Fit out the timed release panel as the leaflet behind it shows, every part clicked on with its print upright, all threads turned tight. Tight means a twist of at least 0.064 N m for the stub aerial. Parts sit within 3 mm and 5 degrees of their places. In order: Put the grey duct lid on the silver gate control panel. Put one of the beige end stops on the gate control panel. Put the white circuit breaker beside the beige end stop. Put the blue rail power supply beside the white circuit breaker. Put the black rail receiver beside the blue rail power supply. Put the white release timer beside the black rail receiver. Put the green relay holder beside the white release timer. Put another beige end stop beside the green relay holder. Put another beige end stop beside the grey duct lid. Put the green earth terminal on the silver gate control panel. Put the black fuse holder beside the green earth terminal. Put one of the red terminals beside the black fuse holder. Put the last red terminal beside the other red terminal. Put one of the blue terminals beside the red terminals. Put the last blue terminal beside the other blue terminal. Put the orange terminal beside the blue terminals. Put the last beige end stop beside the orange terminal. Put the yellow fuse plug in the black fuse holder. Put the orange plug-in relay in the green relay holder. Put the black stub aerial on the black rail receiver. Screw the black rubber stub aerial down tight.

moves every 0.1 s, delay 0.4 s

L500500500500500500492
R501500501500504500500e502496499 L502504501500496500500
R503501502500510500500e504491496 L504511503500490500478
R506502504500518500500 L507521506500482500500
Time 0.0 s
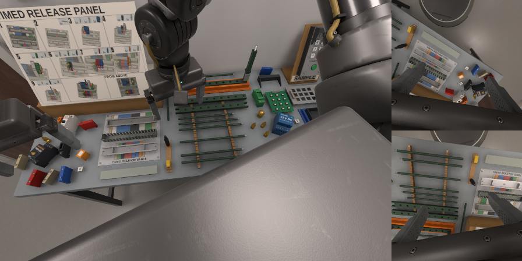C561 R495592320500600500410500456110e544506353 L432579281500600500410500456110e378495253

R509503506500526500500e511497501 L511530510500474500477
R511504508500532500500e513500503 L513536512500469500500
R512505508500534500500e513501503 L514539513500466500475
R512504507500535500500 L514542512500465500500
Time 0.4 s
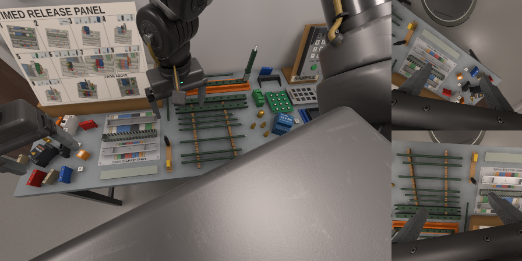C561 R496592321500600500406500465110e545505353 L433582282500600500415500447084e379496256

R512504507500535500500 L513546512501465500493
R511504508500535500500 L512550511501467500500
R512504508500535500500 L512554511500470500500e515544532
R512504508500535500500 L510555510500474500500e514546527
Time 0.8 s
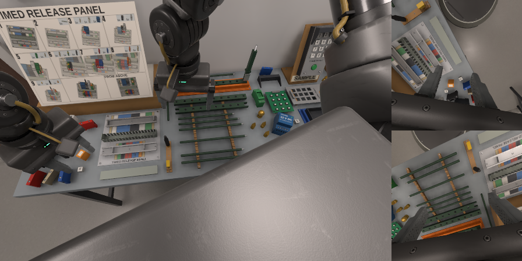C561 R500594324500600500401500510110e549504353 L439597287500600500447500415045e383504269

R512504507500535500500 L508556508501479500500e510549521
R511504507500535500500 L506552505501485500500
R511504508500535500500e513500500 L503547503501491500500
R511504508500535500500e513491497 L502536501501495500500
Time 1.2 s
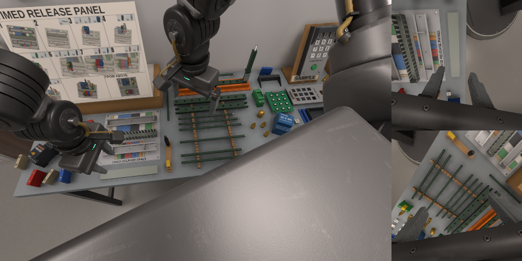C561 R505596327500600500418500557110e555507355 L444619292500600499490499400044e389521284

R512504508500536500500e512492496 L501526500
R512504507500535500500 L500514500
R512504507500535500500 L500506500
R512504508500535500500
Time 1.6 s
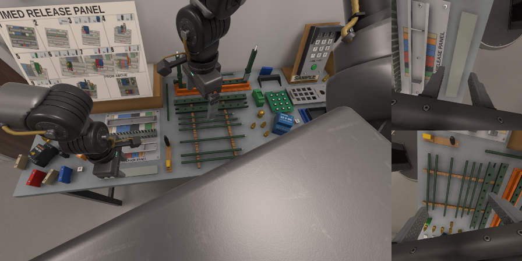C561 R510598331500600500457500590110e561508356 L446639294500600499510499400044e393540291

R512504508500535500500
R512504507500535500500e514503500
R511504507500535500500e512501499
R511504507500535500500
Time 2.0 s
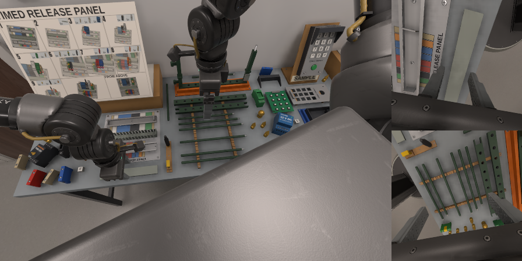C561 R515600334500600500507500600110e567507355 L446645294500600500511500401044e393547292

R511504508500536500500
R512504508500535500500
R512504508500535499500
R512504507500535499500
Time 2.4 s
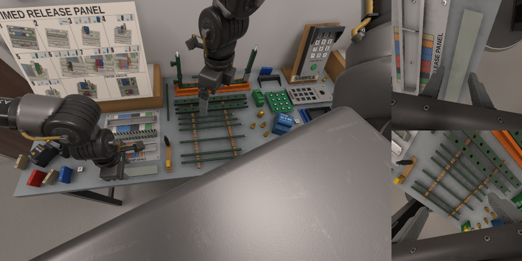C561 R519601337499600500555500584110e573509356 L446645294500600500511500401044e393547292

R511504507500535500500e512502498
R511504508500535500500
R512504508500535500500
R512504508500535500500
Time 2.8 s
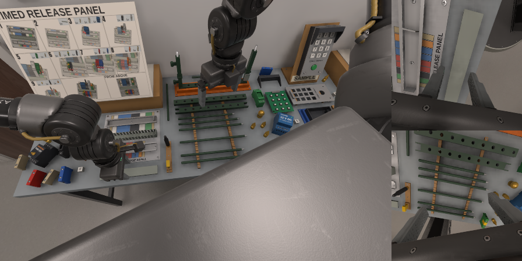C561 R524603340500600500589500546110e578511356 L446645294500600500511500401044e393547291

R511504508500535500500
R511504507500535500500e510503497
R512504507500535500500
R512504507500535500500
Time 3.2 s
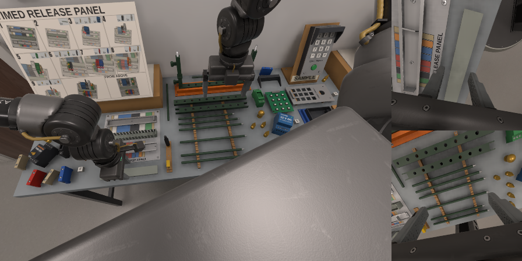C561 R529605344500600500600500496110e584513355 L446645294500600500511500401044e393547292

R512504507500535499500
R511504507500532499500
R509503507500528500500
R507503505500523500500e507502498
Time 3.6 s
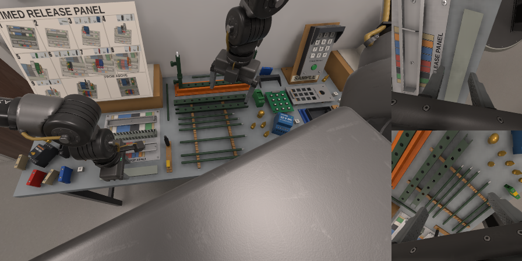C561 R534606347499600500585500448110e590515354 L446645294500600500511500401044e393547292

R505502503500516500500e504499498
R503500502500509500500
R501500501
R500500500
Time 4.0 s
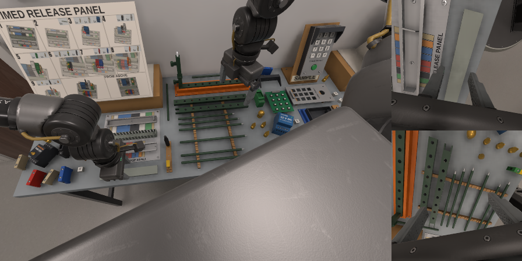C561 R538608350500600500554500416110e595517354 L446645294500600500511500401044e393547291

hold
hold
L501504498
L502508497500499500500
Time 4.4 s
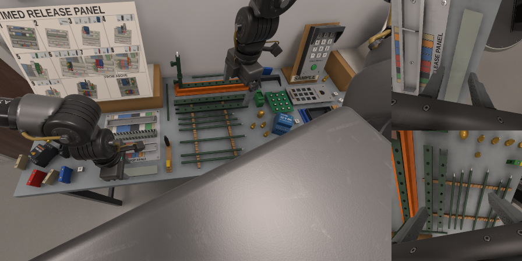C561 R539609351500600500544500410110e596517353 L446645294500600500511500401044e393547292

L502510498
L501510499
L500508500
L500505500
L500502500
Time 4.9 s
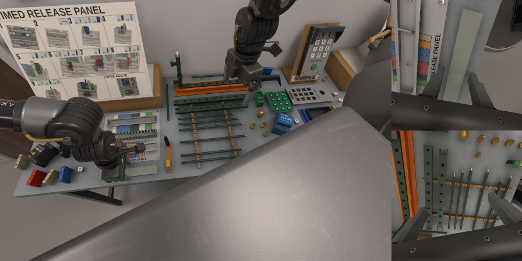C561 R539609350500600500544500410110e596517353 L447647293500600500512500401044e393549292

hold
hold
L500500500500500500472
hold
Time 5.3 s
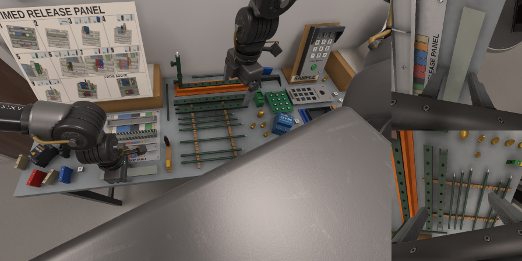C561 R539609350500600500544500410110e596517353 L447650293500600500512500401044e394552292

hold
hold
hold
hold
hold
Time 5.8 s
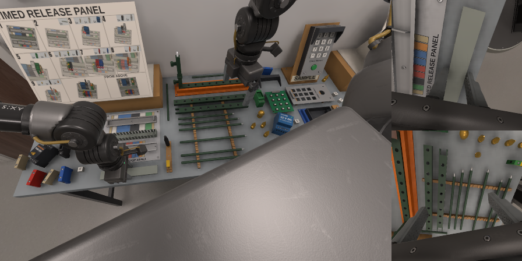C561 R539609350500600500544500410110e596517353 L447650293500600500512500401030e394552292

hold
L500491503
L499482509
L497477525
L494478540
L492483551
L492489555
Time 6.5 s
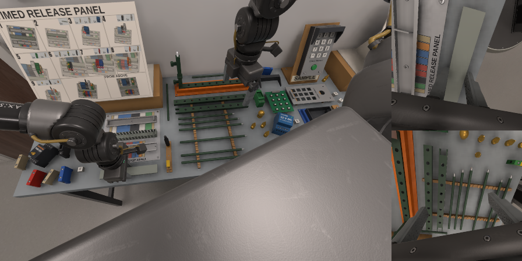C561 R539609350500600500544500410110e596517353 L447648294500600500512500401029e394551292

L493495552e512492507
L494498544
L496502531
L497505519
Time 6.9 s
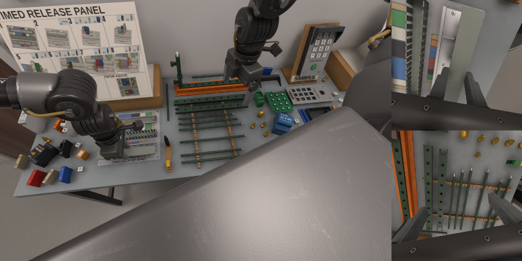C561 R539609350500600500544500410110e596517353 L444640311500600499512500401029e394543292

L498505509
hold
hold
hold
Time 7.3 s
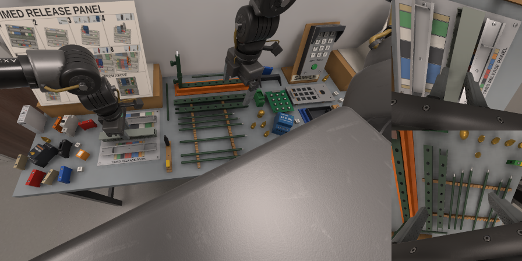C561 R539608350500600500544500410110e596517353 L442639327500600500512500401029e399541295

hold
L500502500
L499504499
L499505499
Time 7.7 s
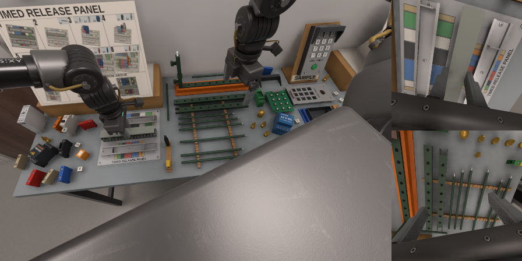C561 R539608350500600500544500410110e596517353 L442640329500600500512500401029e400542296

L500505500
L500506500
L500506500
L500506500
L500506500
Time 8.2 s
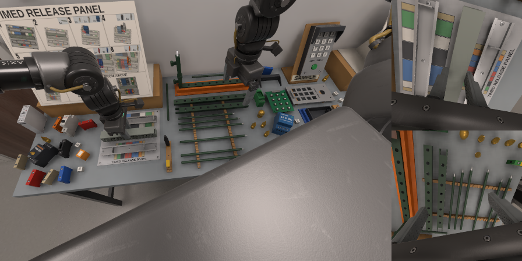C561 R539608350500600500544500410110e596517353 L442641328500600500512500401029e400543295

L500506500
L500508500
L500509500
L500510500
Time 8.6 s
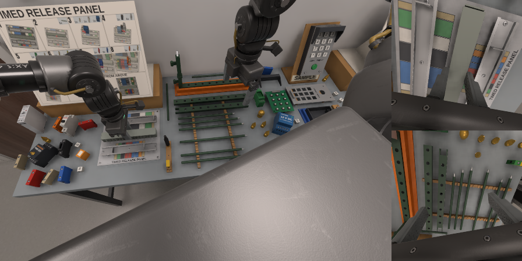C561 R539608350500600500544500410110e596517353 L442644329500600500512500401029e400544296

hold
hold
L500506499
L500503499
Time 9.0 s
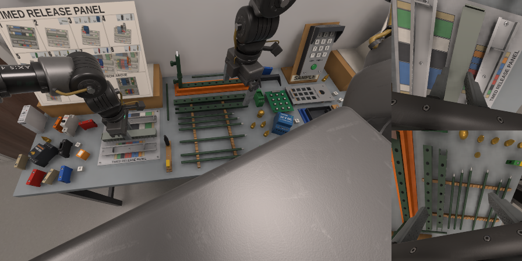C561 R539608351500600500544500410110e596517354 L441644329500600500512500401029e400545297

L500500499
L500498500
hold
hold
L500500499
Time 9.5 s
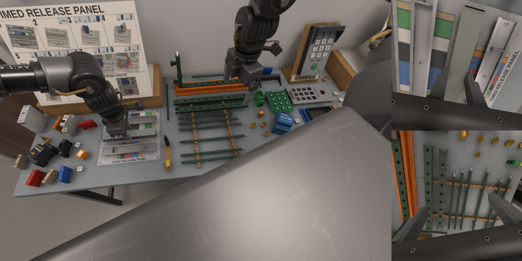C561 R539608350500600500544500410110e596517353 L442644329500600500512500401029e400545296

hold
hold
hold
L500500499500500500510
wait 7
L499496500
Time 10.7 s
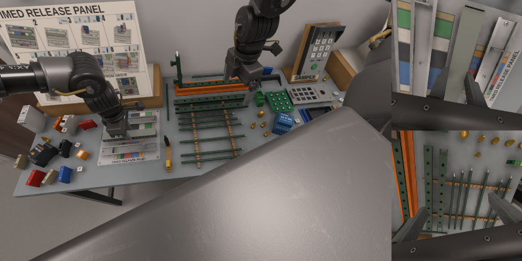C561 R539608350500600500544500410110e596517353 L442644328500600500512500401029e400545296

L496487498500501500500
L489480492500503500505
L475480482499505500500
L463484474499507500510
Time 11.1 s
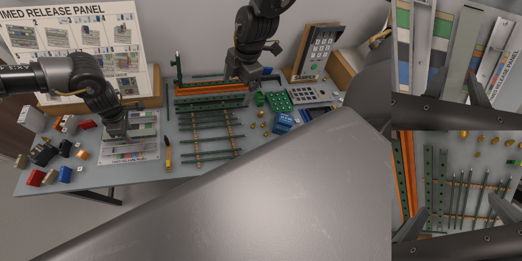C561 R539608350500600500544500410110e596517353 L442644328500600500512500401039e400545296

L455490469500508500500
L453495468500509499506
L453497467500509499500
L454497467500509500505
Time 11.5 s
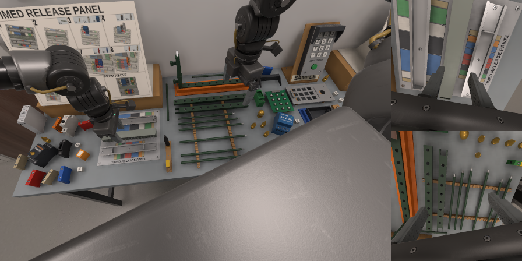C561 R539608350500600499544500410110e596517353 L434637323500600500507500400049e394540292

L454497467499509501500e467494459
L454497468499509500500e470494457
L454499467499509500500e472496455
L455500468500509500500e475497454
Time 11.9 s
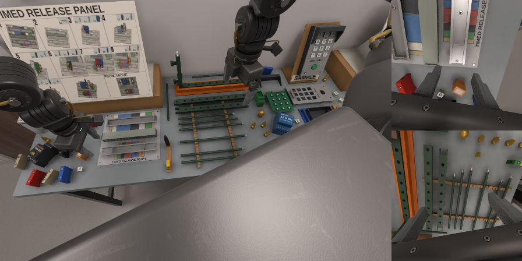C561 R539608350500600499544500410110e596517353 L415634310501600500494500400060e377536277

L461502472500508500500
L468504478500506500500
L478506484500504501500
L488507491500502501500
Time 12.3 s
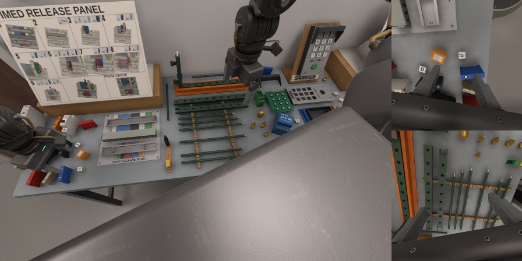C561 R539608350500600499544500410110e596517353 L396634296500600500480500402060e364534259

L495504496499501500500
hold
hold
L500500500
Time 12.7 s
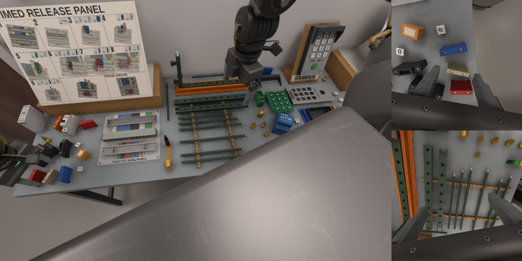C561 R539608350500600500544500410110e596517353 L384636288500600500472500404060e357535244

hold
L500505500
L501512500501500501500
L501517500
L500518500
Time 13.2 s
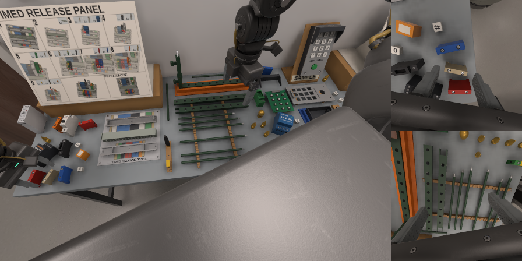C561 R539608350500600500544500410110e596517353 L383636287500600499472500404060e356535243

L500514500
L500510500
L500505500
L500502500
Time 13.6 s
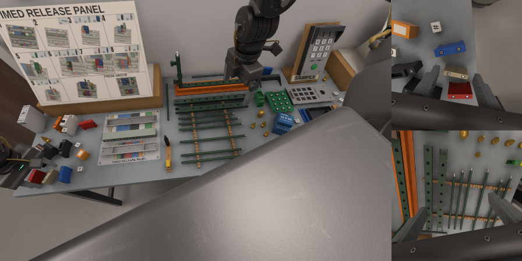C561 R539608350500600500544500410110e596517353 L384640288500600500472500404060e356538244

hold
L500500500500500500473
hold
hold
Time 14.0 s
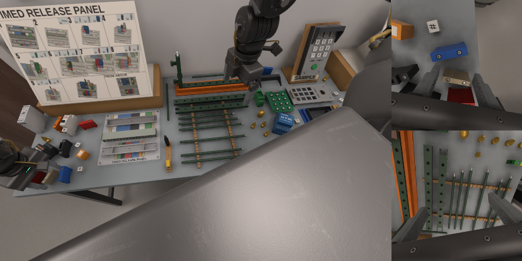C561 R539608350500600500544500410110e596517353 L384645288499600500472500404060e357541245

hold
hold
hold
L500491500
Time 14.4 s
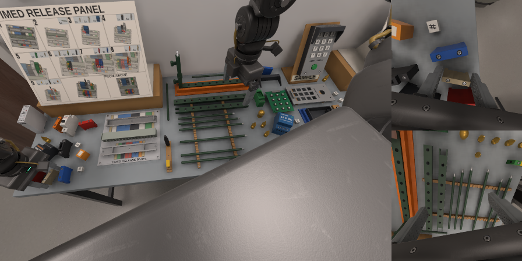C561 R539608350500600500544500410110e596517353 L383645288499600500472500404047e357541245

L501480501
L504467504500499500500
L507460510500497500500e505473503
L516465524500495500500e512475520
L524478536499493500500e518484536
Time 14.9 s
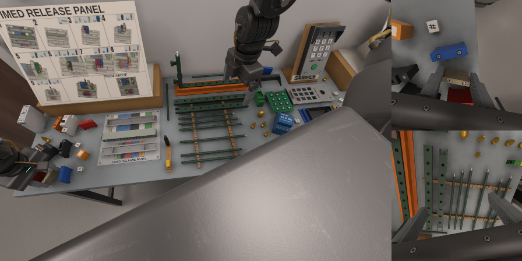C561 R539608350500600500544500410110e596517353 L383644288499600500472500404047e357541245

L528492543499492500500e523495546
L530500546500491500500e525500546
L530504545501491500500e527504544
L530504544501491500500e529506542
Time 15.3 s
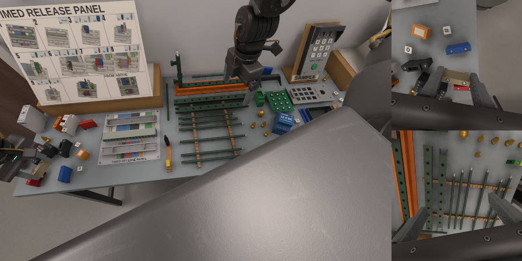C561 R539608351500600500544500410110e596517353 L387629293500600501476501403047e359531247

L530504544500491500500e531506540
L530504545501491500500
L530507545501491500500
L529509544501491500500
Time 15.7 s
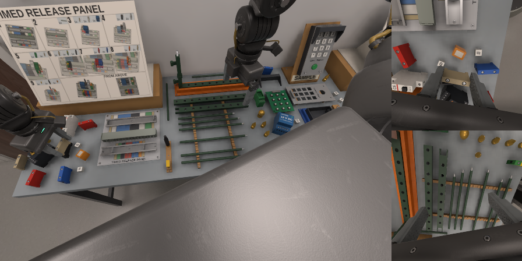C561 R539608350500600500544500410110e596517353 L399628311499600500488500401047e369530266

L525513537500492500500
L520515530501494500500
L512516519501497500500
L505514510501498500500
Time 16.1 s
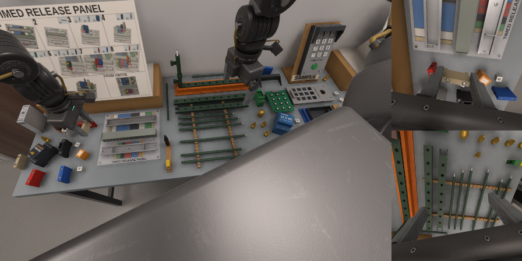C561 R539608350500600500544500410110e596517353 L411630329500600500502500400047e383533283

L501509503
hold
hold
hold
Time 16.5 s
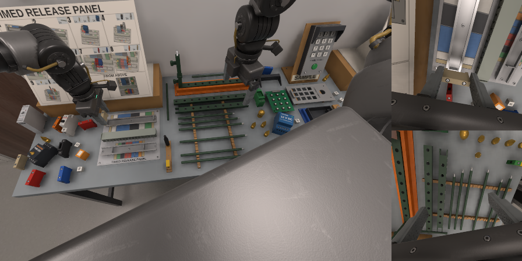C561 R539608350500600500544500410110e596517353 L420636342500600500510500401047e396540293

L500501500
L500503500
L500505500
L500506500
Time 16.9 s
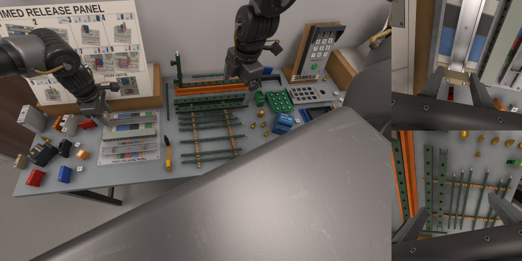C561 R539608350500600500544500410110e596517353 L420638343500600500511500401047e397542294

L500507500
L500508500
L500508499
L501507500500501500500
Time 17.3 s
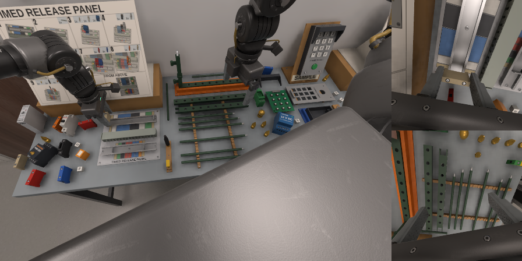C561 R539608350500600500544500410110e596517353 L420640343500600500511500401047e397542294

L501509500
L501510500
hold
L501509500
